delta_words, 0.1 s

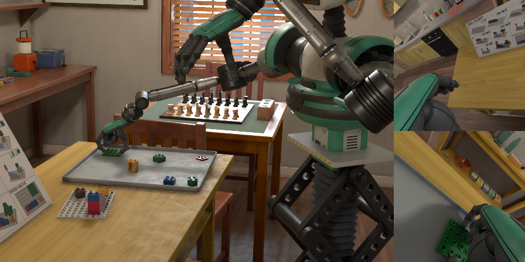R -293 626 2000, -1 100 0, -99 -1 12, 35, tips 15 12 113, 15 81 113, 6 43 67, -10 40 59, -22 40 54. L 25 197 1165, 0 100 0, 96 0 28, 96, tips 15 12 123, 21 -106 124, 4 -106 125, -13 -107 122, -28 -104 102. Base. Camera 637, 0 26 97, 100 -2 0

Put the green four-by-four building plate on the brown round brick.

R near 4 tipaway 0 close 16t500504500i501496500m500500498r500501499l500500499 L left 2 away 1 tipaway 0 B500500500
